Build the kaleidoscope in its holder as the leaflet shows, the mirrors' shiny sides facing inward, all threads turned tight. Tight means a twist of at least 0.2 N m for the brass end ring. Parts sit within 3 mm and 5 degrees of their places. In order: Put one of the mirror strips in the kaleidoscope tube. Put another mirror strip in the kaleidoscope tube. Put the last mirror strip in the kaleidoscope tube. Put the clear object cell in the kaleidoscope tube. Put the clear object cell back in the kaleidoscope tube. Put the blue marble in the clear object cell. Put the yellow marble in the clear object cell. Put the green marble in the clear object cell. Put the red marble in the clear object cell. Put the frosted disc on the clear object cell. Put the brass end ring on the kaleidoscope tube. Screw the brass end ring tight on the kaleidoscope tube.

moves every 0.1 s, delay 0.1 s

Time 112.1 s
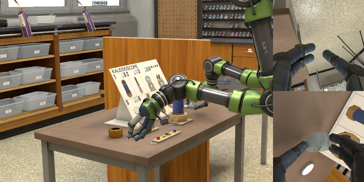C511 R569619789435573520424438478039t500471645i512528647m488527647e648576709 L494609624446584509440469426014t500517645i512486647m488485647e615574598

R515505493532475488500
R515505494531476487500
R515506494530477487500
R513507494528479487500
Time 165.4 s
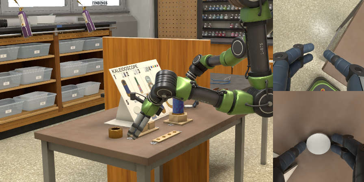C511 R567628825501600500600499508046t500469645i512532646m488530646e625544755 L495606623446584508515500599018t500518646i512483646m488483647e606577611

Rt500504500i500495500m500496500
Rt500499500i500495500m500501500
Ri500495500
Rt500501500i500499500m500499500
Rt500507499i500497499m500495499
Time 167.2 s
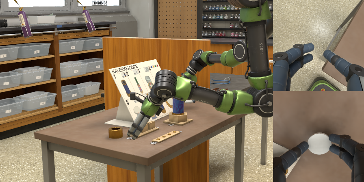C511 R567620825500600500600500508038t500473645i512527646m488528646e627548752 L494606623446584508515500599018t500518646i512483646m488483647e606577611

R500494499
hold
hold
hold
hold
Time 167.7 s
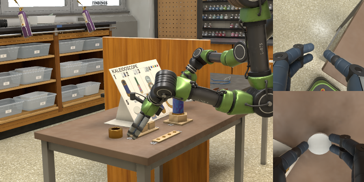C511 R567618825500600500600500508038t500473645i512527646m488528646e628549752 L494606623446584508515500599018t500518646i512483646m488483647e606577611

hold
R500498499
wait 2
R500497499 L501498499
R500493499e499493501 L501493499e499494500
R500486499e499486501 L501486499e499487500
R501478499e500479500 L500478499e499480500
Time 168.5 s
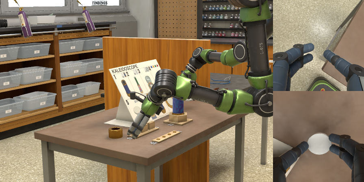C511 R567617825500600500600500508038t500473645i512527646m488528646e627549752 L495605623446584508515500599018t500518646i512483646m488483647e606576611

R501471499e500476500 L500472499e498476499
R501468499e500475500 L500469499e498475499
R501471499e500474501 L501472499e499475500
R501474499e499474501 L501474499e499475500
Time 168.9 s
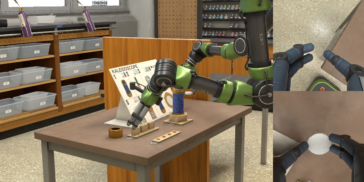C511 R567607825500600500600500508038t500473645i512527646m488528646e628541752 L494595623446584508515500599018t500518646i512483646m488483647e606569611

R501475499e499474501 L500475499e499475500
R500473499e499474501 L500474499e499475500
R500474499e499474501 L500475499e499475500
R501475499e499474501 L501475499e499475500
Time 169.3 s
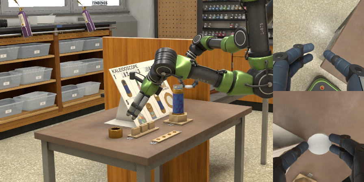C511 R567599825500600500600500508038t500473645i512527646m488528646e628533752 L494587623446584508515500599018t500518646i512483646m488483647e605560611

R501475499e500474501 L501476499e500475500
R501475499e500474501 L501476499e500475500
R501475499e499474501 L500476499e499475500
R501475499e499474501 L500475499e499475500
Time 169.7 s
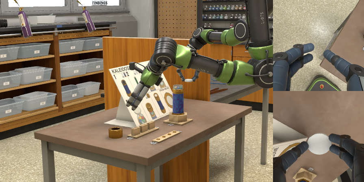C511 R567590825500600500600500508038t500473645i512527646m488528646e628524752 L495578623446584508515500599018t500518646i512483646m488483647e606552611

R500474499e499474501 L500474499e499475500
R500476499e499474501 L501477499e500475500
R500482498e499474501 L501483499e501476500
R501490498e499482501 L501491499e501484500
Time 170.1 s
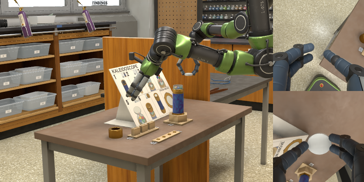C511 R567582825500600500600500508038t500473645i512527646m488528646e628516752 L494570623446584508515500599018t500518646i512483646m488483647e605543611

hold
hold
hold
hold
hold
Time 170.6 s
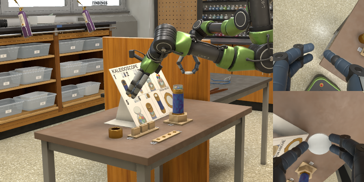C511 R567581824500600500600500508038t500473645i512527646m488528646e627512752 L494569623446584508515500599018t500518646i512483646m488483647e606539611

R499497493500499500500
R496496484500496500500
R492494469500491500500
R488493455500487500500
R484492442500483500500
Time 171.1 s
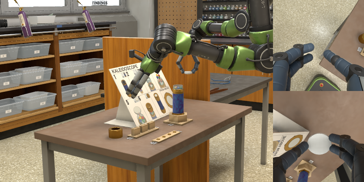C511 R566580820500600500599500512038t500473645i512527646m488528646e628515749 L494569623446584508515500599018t500518646i512483646m488483647e606539611

R482493434500480500500
R481495429500479500500
R481497428499479500500
R481499428499479500500
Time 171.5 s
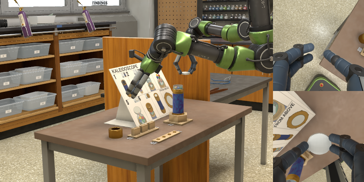C511 R559578799500600501594500534038t500473645i512527646m488528646e629524736 L494569623446584508515500599018t500518646i512483646m488483647e606539611

R481500428499478500500
R480502428499478500500
R481503429499479500500
R482504434499480500500
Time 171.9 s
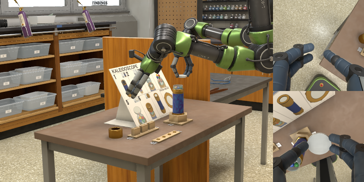C511 R552578775500600501582500557038t500473645i512527646m488528646e629529724 L494569623446584508515500599018t500518646i512483646m488483647e606539611

R484505442500482500500
R489504455500486500500
R493503469499491500500
R497502484
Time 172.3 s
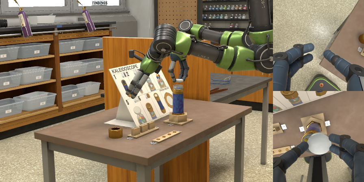C511 R546580754500600501568499573038t500473645i512527646m488528646e628532716 L494569623446584508515500599018t500518646i512483646m488483647e606539611

hold
hold
R501499500500500501500
hold
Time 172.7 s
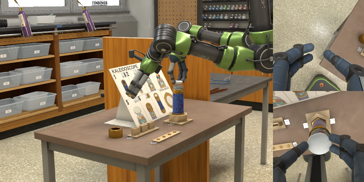C511 R545581750500600500565500576038t500473645i512527646m488528646e628532715 L494569623446584508515500599018t500518646i512483646m488483647e606539611

hold
hold
R501501499
R502503499
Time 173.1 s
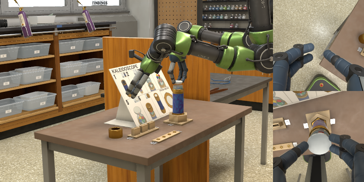C511 R545581750499600500565500576038t500473645i512527646m488528646e629532715 L494569623446584508515500599018t500518646i512483646m488483647e606539611

R502505499500499500500
R502506500
R501506500
R501506500
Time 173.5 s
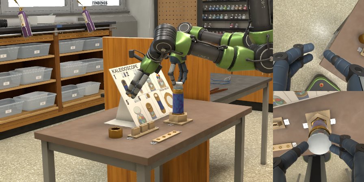C511 R545583750500600500565500576038t500473645i512527646m488528646e629532715 L494569623446584508515500599018t500518646i512483646m488483647e606539611

R501505500
hold
hold
hold
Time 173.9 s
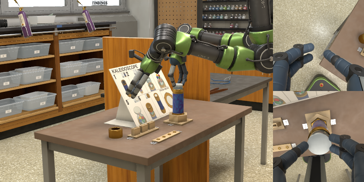C511 R545584750500600500565500576038t500473645i512527646m488528646e629532715 L494569623446584508515500599018t500518646i512483646m488483647e606539611

Rt500507498i500494499m500492498
Rt500503500i500498500m500497500
Rt500499500i500501500m500501500
Rt500498500i500502500m500502500
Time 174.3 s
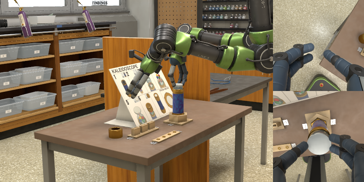C511 R545584750500600500565500576039t500472645i512528646m488528646e629532715 L494569623446584508515500599018t500518646i512483646m488483647e606539611

Rt500497500i500503500m500503500
Rt500496500i500504500m500504500
Rt500494500i500505500m500505500
hold
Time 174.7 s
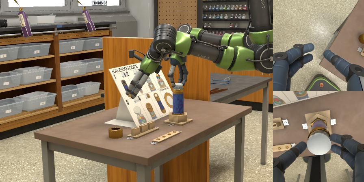C511 R545584750500600500565500576046t500468645i512531646m488531646e629532715 L494569623446584508515500599018t500518646i512483646m488483647e606539611

Ri500503500
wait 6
R502500500
hold
hold
hold
R501495500 L500503505500501500500t500503500i500496501m500497500
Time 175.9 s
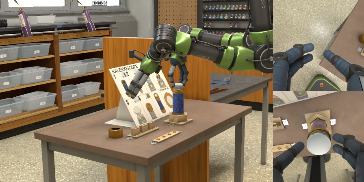C511 R546584750500600500565500576053t500464645i512534646m488534646e629532715 L494569623446584508515500599018t500518646i512483646m488483647e606539611

R501491500 L499507511501502500500t500512500i500488501m500489500
R501485500 L497515522502503500500t500519500i500480501m500481500
R501482499 L495521532502505501500t500523500i500476500m500477500
R502482500501501500500 L493528544502506501500
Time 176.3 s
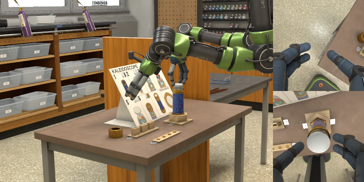C511 R546582750500600500565500576053t500464645i512534646m488534646e629532715 L494571626447584510517499599038t500528646i512473647m488474647e606539610

R505486501 L492533551502507501500m500490499
R514491504504504501500 L491536555502507501500
R525494508508506503500 L491537556501508501500
R540496514513510505500 L491536557501508501500
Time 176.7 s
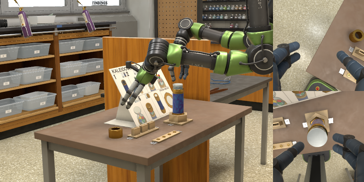C511 R547577751499600502566499575053t500464645i512534646m488534646e630533715 L491582643447583515524497597070t500544646i512456647m488457647e602540607

R553496519516513507500 L492536557500507501500
R563495522516516508500 L492536557500507501500
R568495524515517508500 L492537557500507502500
R569495526513518508500 L491537556500507502500
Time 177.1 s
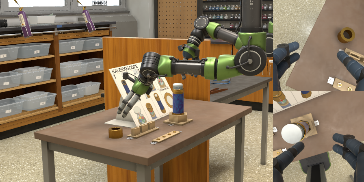C511 R563576757493598519576493565053t500464645i512534646m488534646e646539705 L487595663448583519532498595071t500544646i512456647m488456647e593541608

R569496526511517508500 L490537556500507502500
R568495526509517508500 L491533552499506501500
R568495526508517509500 L492529546499506501500
R569495526508517509500 L495522534
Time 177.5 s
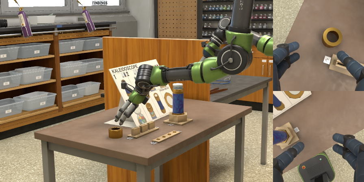C511 R586574766489594533588494547053t500464645i512534646m488534646e662541692 L484608682448582523539499592071t500544646i512456647m488456647e580540614

R569496526508517509500 L497514523500503501500
R569496526507517510500 L499507511
R568495525506516510500 L500502504
R563495524505515509500
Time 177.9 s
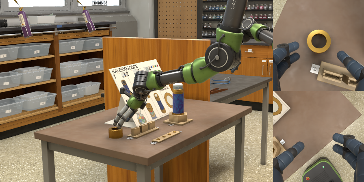C511 R609572776486589543596502528053t500464645i512534646m488534646e668539678 L483614692448582524543501590071t500544646i512456647m488456647e573539619

R556497521505513508500
R542498517504510506500
R529499511503507504500
R516499506
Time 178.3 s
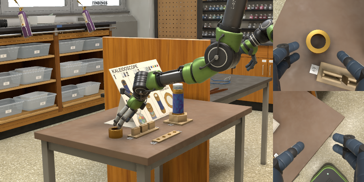C511 R629571783484585551599511513053t500464645i512534646m488534646e663539672 L482614692448582524543500590071t500544646i512456647m488456647e573539620

hold
hold
hold
L498503500
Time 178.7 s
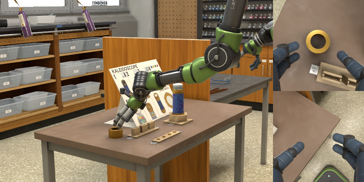C511 R633571785484584552599513510053t500464645i512534646m488534646e662539672 L482614692448582524543500590071t500544646i512456647m488456647e573539620

L495508502
L490515504
L486520505
L485521505501500500500
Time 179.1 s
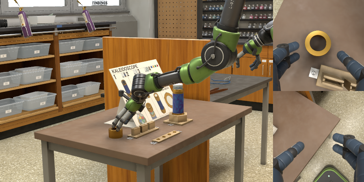C511 R633571785484584552599512510053t500464645i512534646m488534646e662539672 L480618693448582524543500590071t500544646i512456647m488456647e570538621

L488519504t500496500i500504500m500504500
L492514503t500497500i500502500m500502500
L495509502t500492499i500506500m500507500
Lt500498500i500501500m500502500
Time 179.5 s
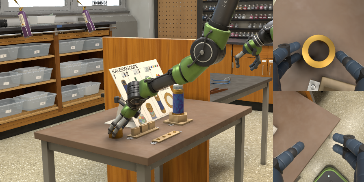C511 R633571785484584552599512510053t500464645i512534646m488534646e662539672 L476624695448582525543500590066t500542646i512458647m488459647e562535626

Lt500492499i500507499m500507499
Lt500502500i500501500m500499500
Lt500496500i500504500m500504500
Lt500501500i500505500m500505500
Lm500505500
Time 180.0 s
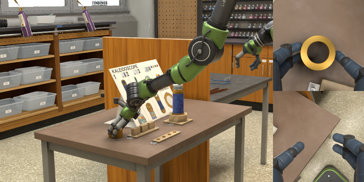C511 R633571785484584552599512510053t500464645i512534646m488534646e662539672 L475625695448582525543500590058t500538645i512462647m488463646e560534627

Lt500499500i500501500m500500501
Lt500491499i500503500m500503500
Lt500485498i500507499m500508499
Lt500482496i500512498m500513497
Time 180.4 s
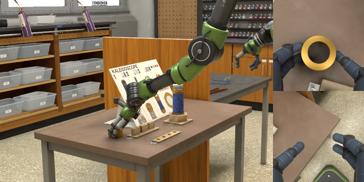C511 R633571785484584552599512510053t500464645i512534646m488534646e662539672 L475625695448582525543500590054t500536645i512465647m488465647e560534627

L500495499
L500489499t500483496i500514497m500515497
L500480499i500515497
L501475500
L501475500500500500500
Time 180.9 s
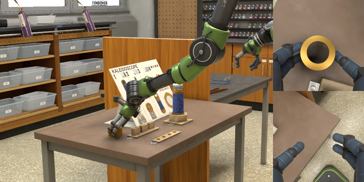C511 R633571785484584552599512510053t500464645i512534646m488534646e662539672 L475622695448582525543500590052t500534645i512465647m488465647e561535626

L501480500
hold
L501495499
hold
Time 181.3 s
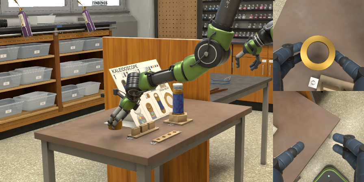C511 R633571785484584552599512510053t500464645i512534646m488534646e662539672 L475615695448582525543500590052t500534645i512465647m488465647e565536624

hold
hold
L505495503
L511491508500499500500
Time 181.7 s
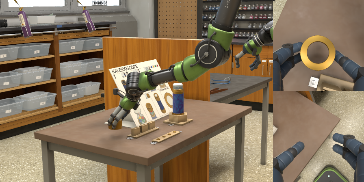C511 R633571785484584552599512510053t500464645i512534646m488534646e662539672 L475615695448582525543500590052t500534645i512465647m488465647e565536624

L522484517500497500500
L532478524500496500500
L543471532500495500500
L549466537500494500500
